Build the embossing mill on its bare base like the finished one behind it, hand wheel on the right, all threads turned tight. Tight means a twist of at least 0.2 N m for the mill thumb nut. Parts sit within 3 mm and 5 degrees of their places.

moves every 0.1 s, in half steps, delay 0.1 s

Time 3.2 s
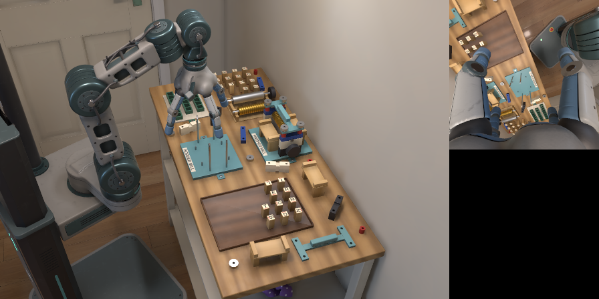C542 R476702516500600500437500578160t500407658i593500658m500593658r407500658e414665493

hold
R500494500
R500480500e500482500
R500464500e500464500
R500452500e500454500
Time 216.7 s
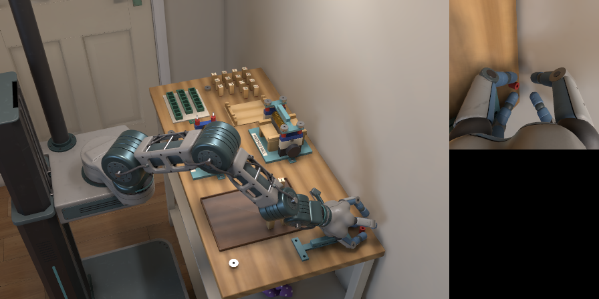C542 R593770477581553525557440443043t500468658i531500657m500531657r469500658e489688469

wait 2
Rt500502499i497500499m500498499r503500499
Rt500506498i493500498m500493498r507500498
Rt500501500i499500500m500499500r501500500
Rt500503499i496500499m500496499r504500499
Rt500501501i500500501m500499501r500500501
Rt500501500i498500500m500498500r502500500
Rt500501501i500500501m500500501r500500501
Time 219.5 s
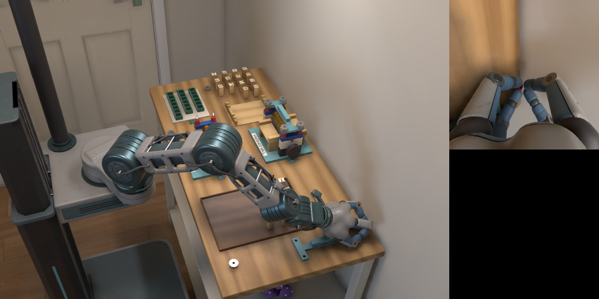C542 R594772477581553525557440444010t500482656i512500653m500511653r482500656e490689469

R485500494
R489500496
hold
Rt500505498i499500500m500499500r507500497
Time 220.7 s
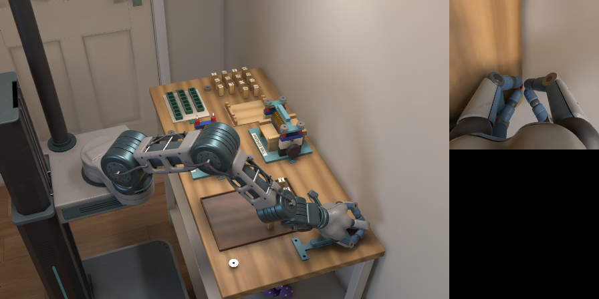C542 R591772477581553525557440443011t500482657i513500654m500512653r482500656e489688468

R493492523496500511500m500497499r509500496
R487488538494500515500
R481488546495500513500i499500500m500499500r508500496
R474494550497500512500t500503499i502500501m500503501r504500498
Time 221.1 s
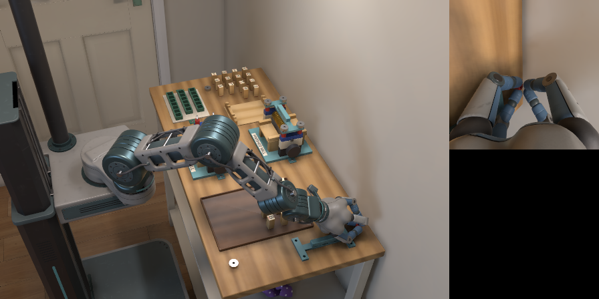C542 R590771481577559524560443445010t500482656i512500653m500511653r482500656e489684472

R468498548498500510500t500502500i504500502m500504502r503500499
R464500546
R460502542499500504500
R459502538
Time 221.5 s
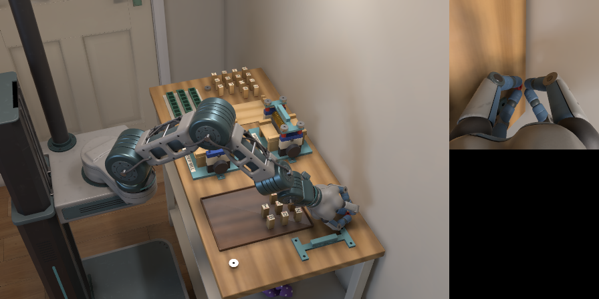C542 R583770491573564523564446446014t500481657i515500655m500514655r481500657e487677479

R462502530e480484513
R472506521
R483510510
R494510504
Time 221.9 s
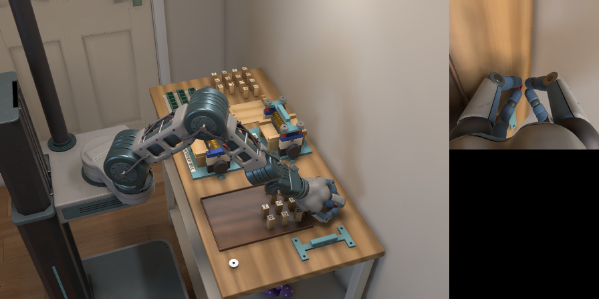C542 R576771497573565522564446446014t500481657i515500655m500515655r480500657e484673482

hold
Rt500500499r501500499
R500500500t500497500i503500501m500502501r497500501
Rt500488501i512500502m500512502r488500502
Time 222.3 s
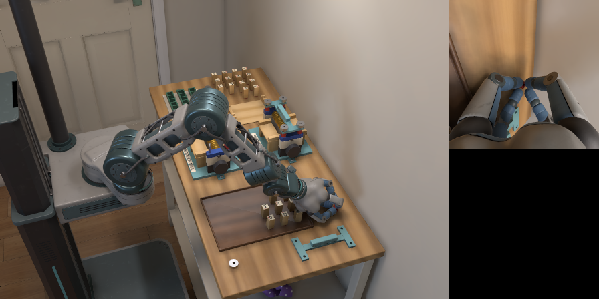C542 R575772498573565523565446446012t500484657i515500655m500515655r484500656e484674482

Rm500513502
hold
Ri504500501
hold
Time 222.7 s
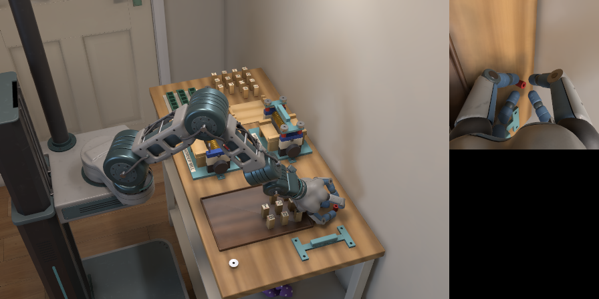C542 R575772498573565523565446446034t500473657i526500657m500526657r473500657e484674482

Rr498500500
Rt500498500i501500500
R500500500
R500498500t500498501
Rr498500501
R500498500r499500501
R500498500
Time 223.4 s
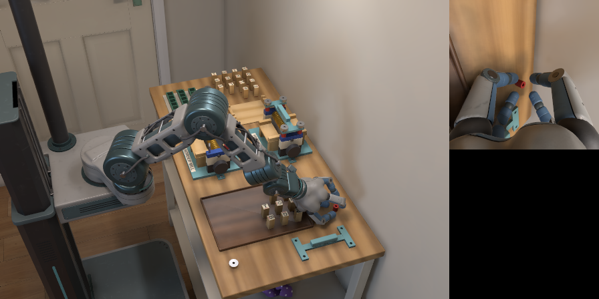C542 R575772498573565523565446446038t500471658i528500657m500528657r471500658e484674482

Rr501500500
Rt500501500
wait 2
R502486501499500504500t500506500i495500500m500495500r506500500
R502474501496500509500
R506470502494500521500i495500500
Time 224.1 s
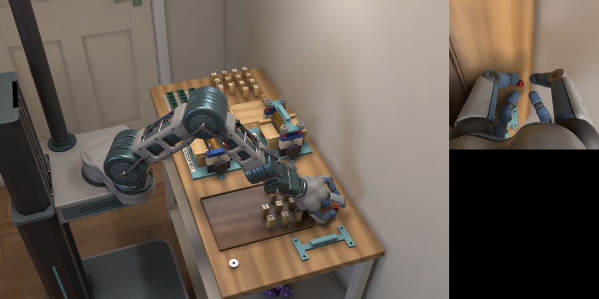C542 R575770498572566522566447446032t500475658i526500657m500526657r474500658e483673482

R507476503490500530500t500504498i495500498m500495498r506500498
R509484504488500536500t500500499i499500500m500499500r501500499
R510488502488500536500
R508492501487500538500t500499501r498500501
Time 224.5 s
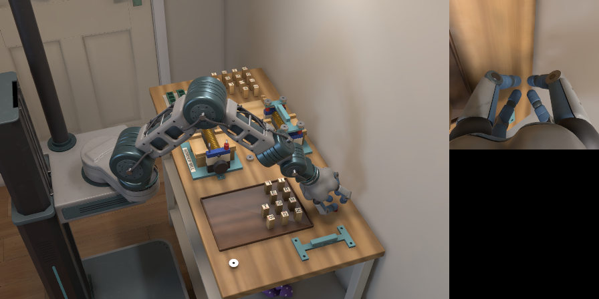C542 R576766498556581518576459449025t500478657i522500657m500522657r479500657e483669487

R507494503487500538500
R507496503487502538500
R507496503487502538500
R507498503488500536500
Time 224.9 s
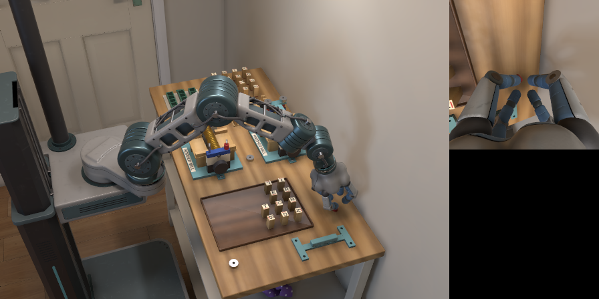C542 R577765498535593511584474452026t500477658i523500657m500523657r477500658e490672492

R508498501488500534500
R506500500489500528500
R504500501492500520500
R501500503495500513500
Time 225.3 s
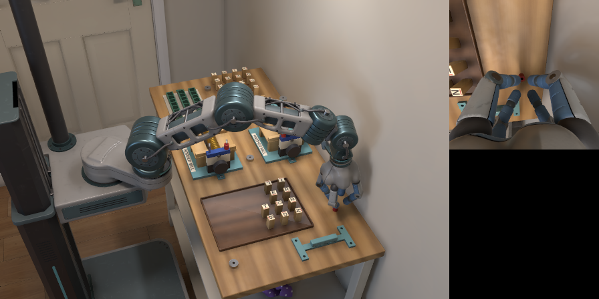C542 R578765498511599503588492453026t500477658i523500657m500523657r477500658e500681498

R500498500496500509500
hold
hold
hold
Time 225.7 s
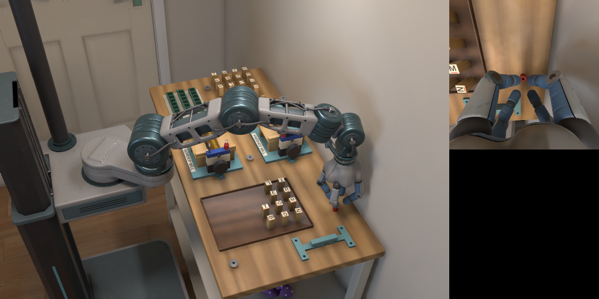C542 R578765498505600502588496453026t500477658i523500657m500523657r477500658e504686501

hold
hold
R499518502
R499536504
R499544504
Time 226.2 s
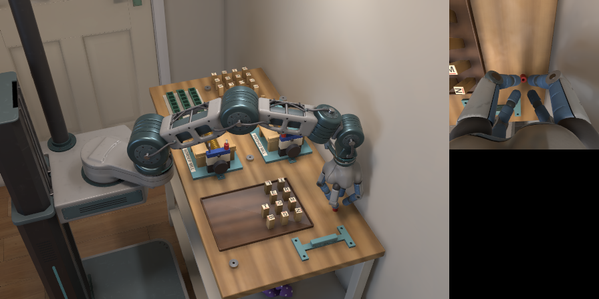C542 R578767498505600501588496453026t500477658i523500657m500523657r477500658e504686501

R500538500t500505500i495500500m500495500r506500500
R501528498
R500518500t500506500i495500500m500495500r506500500
R500508500t500504500i495500500m500495500r505500500
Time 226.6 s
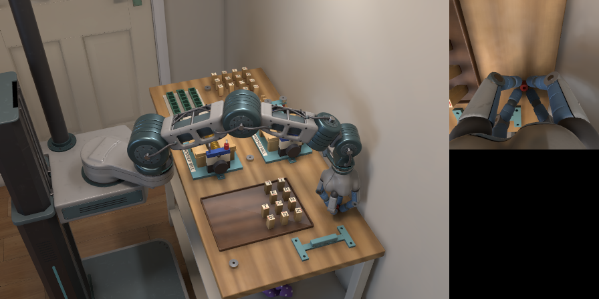C542 R578774498505600501588496453019t500481658i520500657m500520657r481500658e505689501

Rt500503499i496500499m500496499r505500498
Rt500507496i489500495m500489495r511500494
Rt500511494i483500491m500484491r517500491
Rt500509495i485500492m500486492r514500492
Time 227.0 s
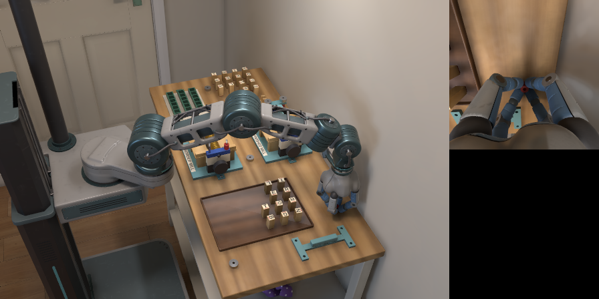C542 R578775498505600501588496453011t500486657i515500657m500515657r486500657e506689501

R495486502i485500492m500485492r515500492
R487462506t500509495i485500491r515500491
R462444515t500510495i484500491m500484491r516500491
R423442530r517500491e436414498
